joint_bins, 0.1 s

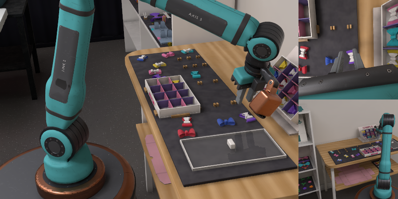R joints 6 10 103 17 82 46, 681 -5 73, -21 32 -93, 84 54 0, 25. Camera 676 -1183 658, -22 87 -45, 97 22 -5

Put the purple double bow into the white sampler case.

128 128 128 128 128 128 58
